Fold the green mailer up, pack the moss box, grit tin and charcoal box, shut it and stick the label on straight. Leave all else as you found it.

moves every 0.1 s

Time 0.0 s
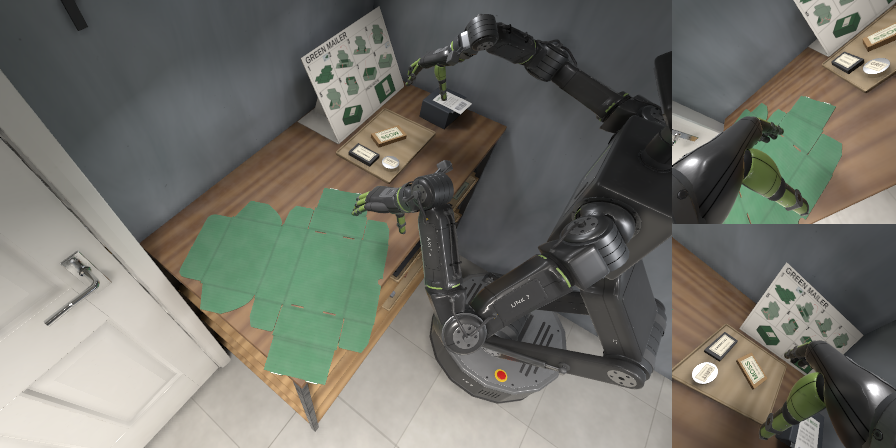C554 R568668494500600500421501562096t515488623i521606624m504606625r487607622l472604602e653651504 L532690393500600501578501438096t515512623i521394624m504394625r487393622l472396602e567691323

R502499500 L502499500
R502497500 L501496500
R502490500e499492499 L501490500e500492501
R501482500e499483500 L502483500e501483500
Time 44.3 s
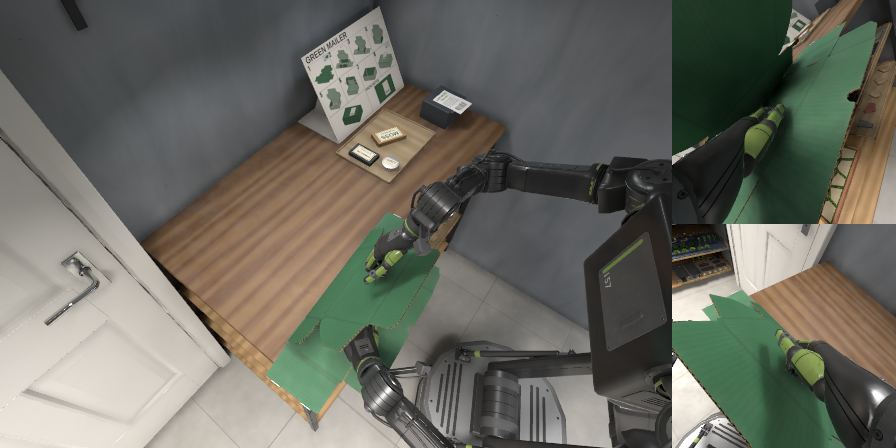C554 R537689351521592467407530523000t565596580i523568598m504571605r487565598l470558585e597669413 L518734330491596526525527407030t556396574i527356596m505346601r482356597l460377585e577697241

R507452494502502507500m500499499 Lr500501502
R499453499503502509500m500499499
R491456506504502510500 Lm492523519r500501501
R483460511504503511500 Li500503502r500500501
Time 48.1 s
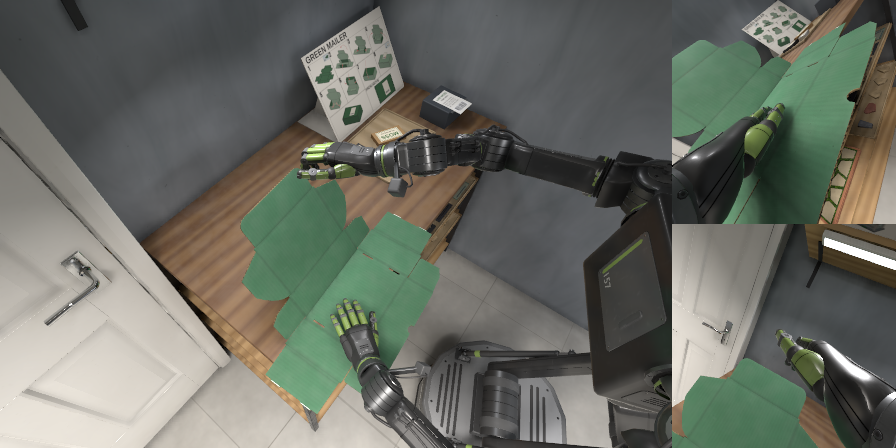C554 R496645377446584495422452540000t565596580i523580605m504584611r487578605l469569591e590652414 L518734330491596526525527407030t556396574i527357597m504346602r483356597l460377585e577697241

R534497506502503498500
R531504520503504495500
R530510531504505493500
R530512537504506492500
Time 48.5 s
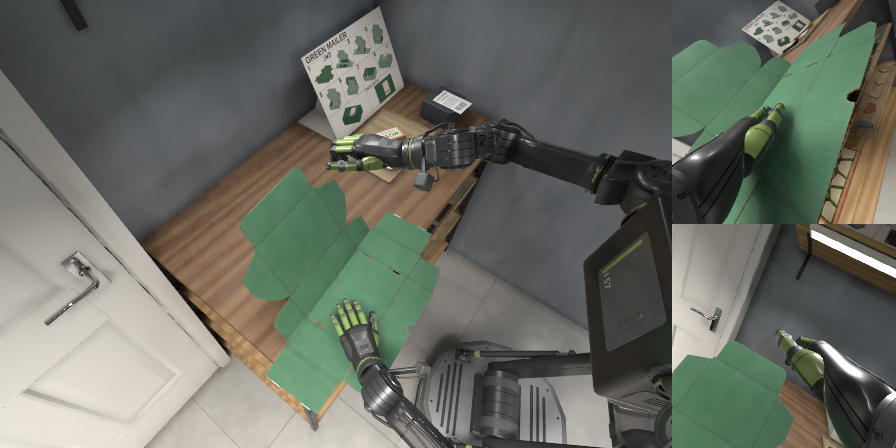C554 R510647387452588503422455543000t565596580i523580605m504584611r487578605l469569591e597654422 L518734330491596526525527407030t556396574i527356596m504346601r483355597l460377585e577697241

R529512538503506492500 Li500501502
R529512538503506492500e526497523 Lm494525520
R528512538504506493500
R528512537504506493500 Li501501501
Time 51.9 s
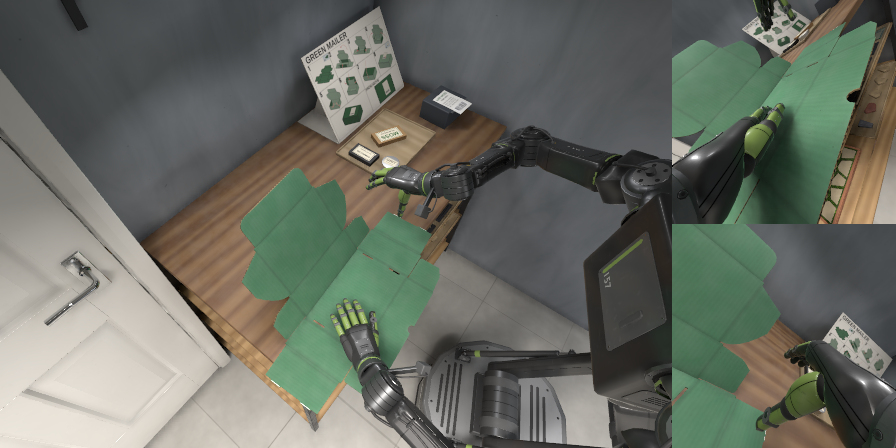C554 R537697413478596517424472558096t521491624i521606624m504606625r487607622l472601604e627670436 L518734330491596526525527407030t556396574i527356596m504347602r483356597l460377585e577697241

Rt493494498l500503499
Rt496501500i500499500m500498500r500499500l500501499
R497505500t498511501i500488501m500488500r500488500l500490504 Lm496525520
R494514500500501500500i500486501m500488500l500490505
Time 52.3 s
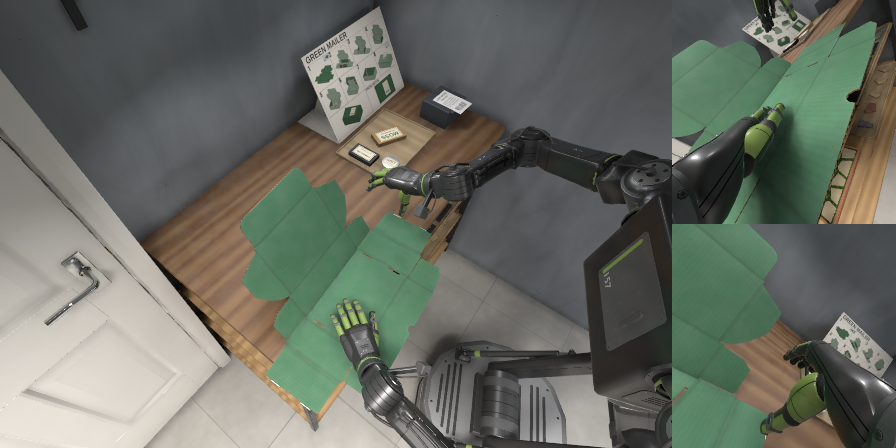C554 R536699413478596517424472559088t515495624i521597625m504599625r487599622l472594608e627670435 L518734330491596526525527407030t556396574i527356596m504347602r483356597l460377585e577697241

R492520499t500513500i500487500m500488500r500489500l500488503 Li500501501
R491519498t500511500i500488500m500488500r500489500l500494501e496505495
R491517499t500512500i500488500m500488500r500489500l500495500e496504496
R491516499t500506500i500494500m500490500r500489500l500496500e496505495
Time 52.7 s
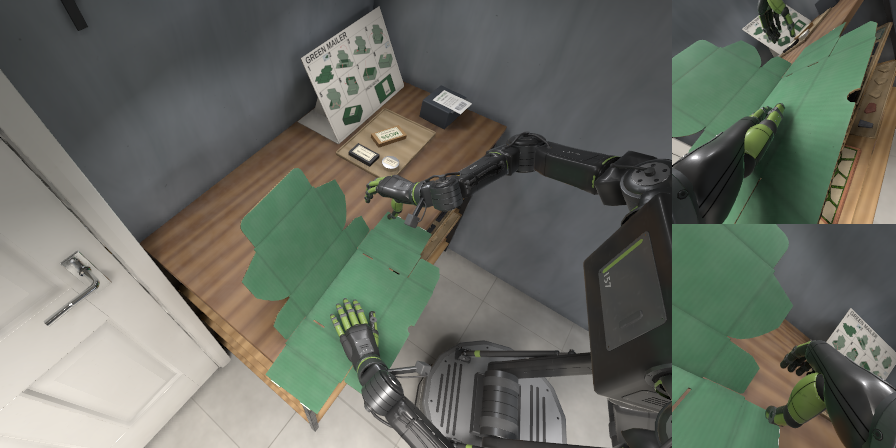C554 R532707413478596517424472559058t515510624i521582625m504584625r487585622l472584609e625673433 L518734330491596526525527407030t556396574i527356596m505347602r483356597l460377585e577697241

R492518498t500504500i500496500m500495500r500495500 Li500501501
R492517499t500504500m500497500r500496500
R492516499t500505500i500497500m500499500
R492516498t501516498i499491499m500496499
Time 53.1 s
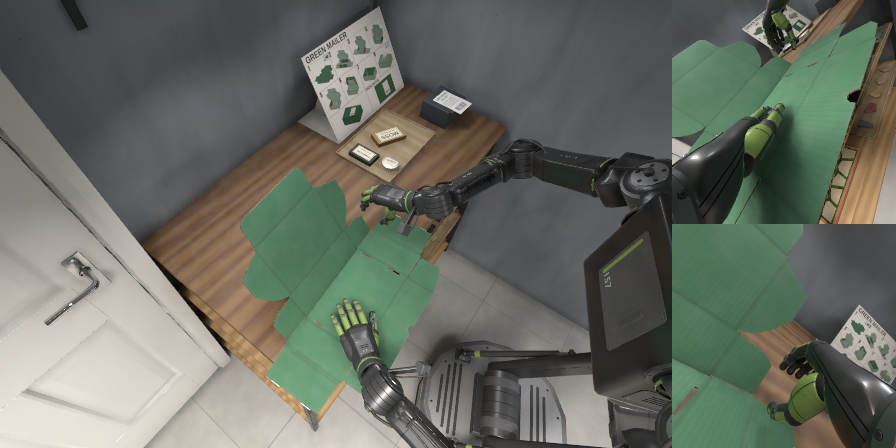C554 R529715413478596517424472559049t515515624i521578625m504580625r487580622l472582609e624676431 L518734330491596526525527407030t556396574i527357596m505347602r483356597l460377585e577697241

R491514495t500505500i500497500m500498500 Li500501502
R491509491t500496500i500503500m499500500
R494503486
R500499484m500501500
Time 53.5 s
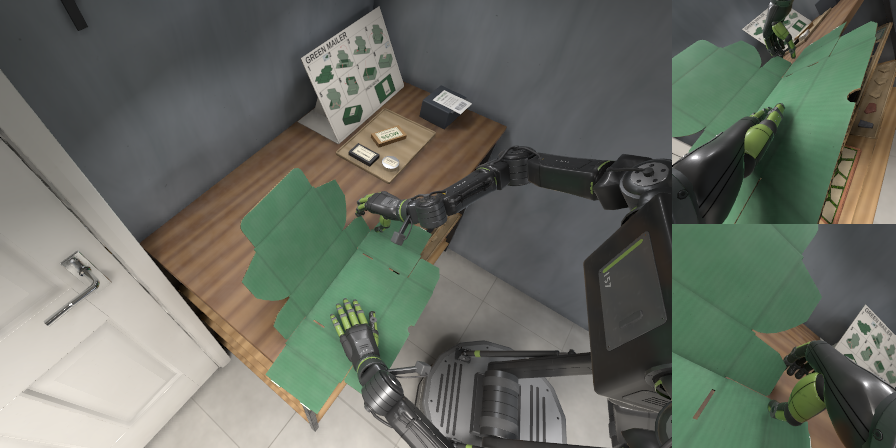C554 R526718408478596517424472559049t515515624i521579625m504579625r487580622l472582609e621678427 L518734330491596526525527407030t556396574i527356597m505347602r483356597l460377585e577697241

R508496482 Lm495525520
R515493481 Li499502502
R516492478e500501500
R514492476i501497500 Li500501501
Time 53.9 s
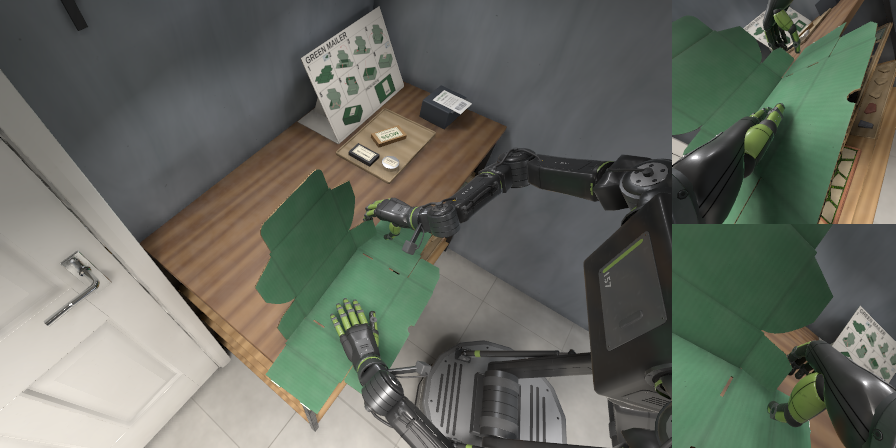C554 R532715400478596517425472559051t515514624i521581625m504579625r487580622l472582609e621680426 L518734330491596526525527407030t556396574i526357597m504347602r483356597l460377585e577697241

R509492474500500499500 Li500501500
R504493472i501497500
R499494471
R494495472
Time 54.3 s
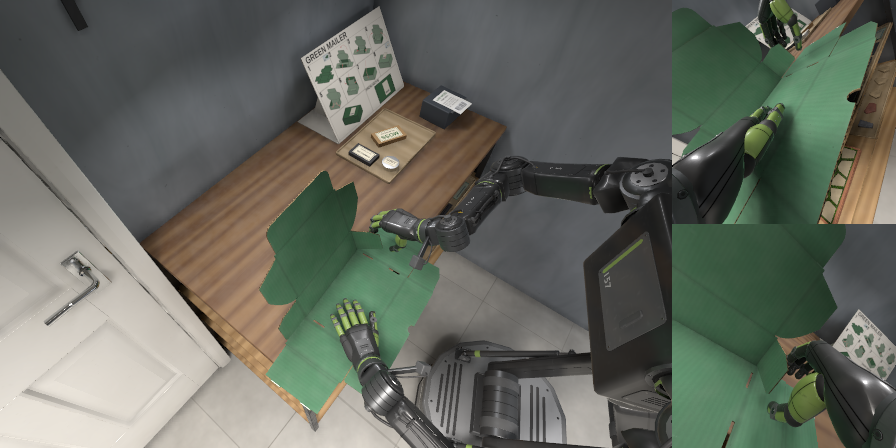C554 R534712389478596517425472560050t515514624i521578625m504579625r487580622l472582609e616682422 L518734330491596526525527407029t556396574i527357596m504347602r483356597l460377585e577697241

R488497474 Li500500501
R484499476e479501481
R481502479i500500501e480499482 Li500501502
R479505483
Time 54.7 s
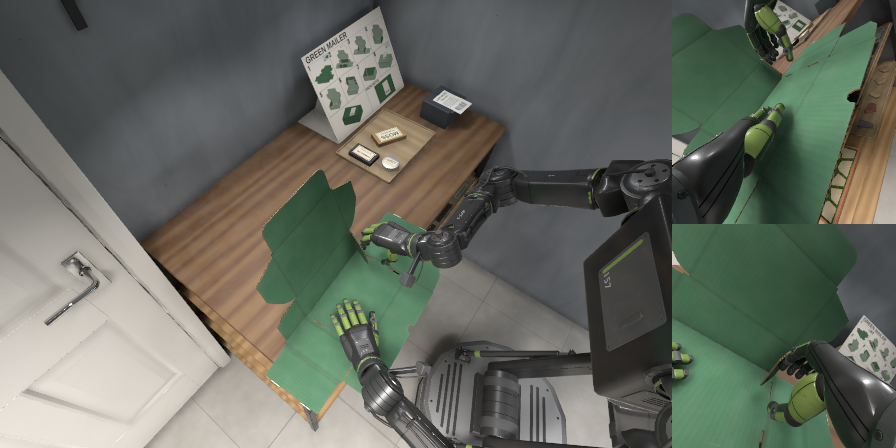C554 R527712379479596517425472560050t515514624i521578626m504579625r487580622l472582609e608683413 L518734330491596526525527407030t556396574i527356597m504347602r483356597l460377585e577697241

R479508488
R480510494i500501500 Li500501501
R480510498
R480510499
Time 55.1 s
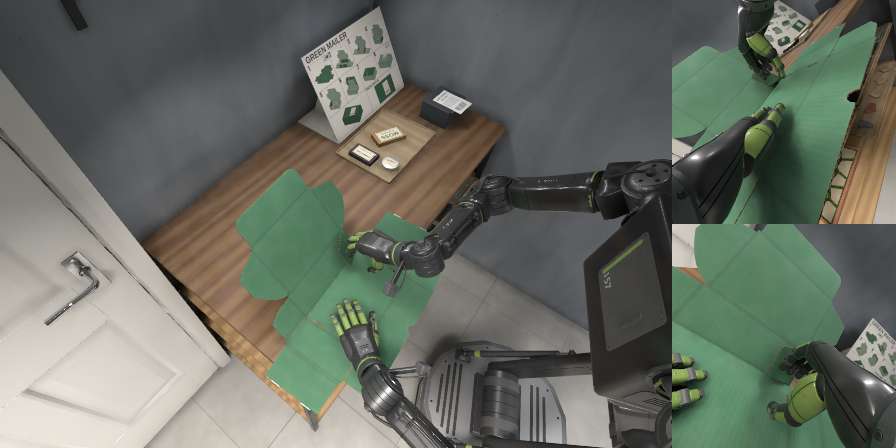C554 R518717376479596517424473559050t515514624i521579626m504579625r487580622l472582609e602683407 L518734330491596526525527407030t556396574i527356597m504347602r483356597l460377585e577697241

R485507499
hold
R506496501
R517490502i500501499
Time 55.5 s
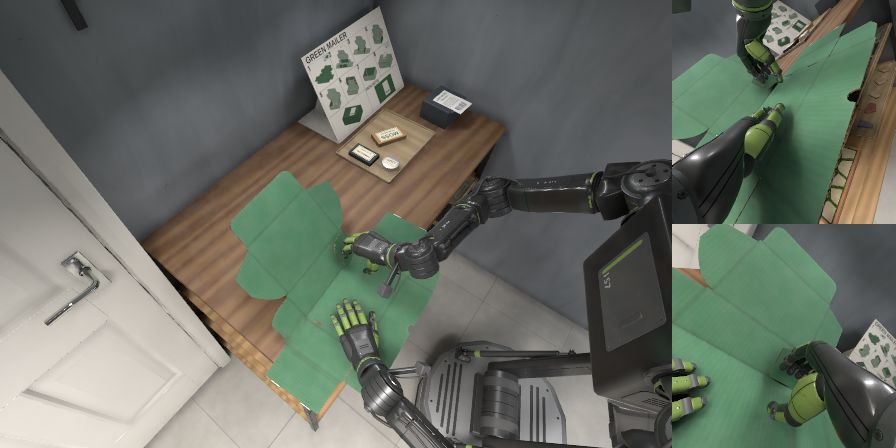C554 R517717376478596517424472559050t515514624i521579626m504579625r487580622l472582609e601683405 L518734330491596526525527407030t556396574i527356597m505347602r483356597l460377585e577697241

R524488503 Lm494525520
R525488505i500501499e511498516
R521491508i500501500
R517494510
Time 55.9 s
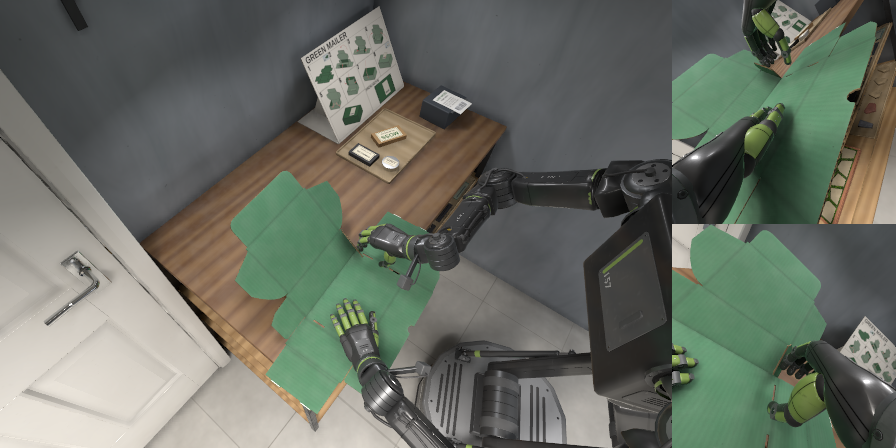C554 R527712379478596517425472559051t515514624i521580625m504579625r487580622l472582609e606683412 L518734330491596526525527407030t556396574i527356597m504347602r483356597l460377585e577697241

R514497511i500500501 Li500502501
R511498511
R509498511i500499500
R508499512t500501500m500499500r500498500l500499500 Li500500501
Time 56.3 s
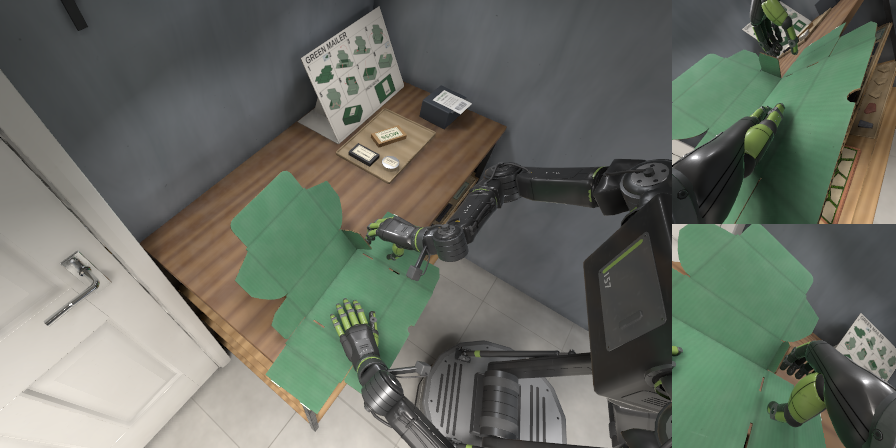C554 R532711384478596517424472559050t515514624i521579625m504579625r487580622l472582609e611683417 L518734330491596526525527407029t556396574i527357596m504347602r483356597l460377585e577697241

R509495510t500505500i500495500m500496500r500495500l500495500
R511487507i500495500r500495500
R514478502t500505500i500495500m500496500r500494500l500496500 Li500502502
R515471498t500504500i500495500m500496500r500494500l500495500e498490507
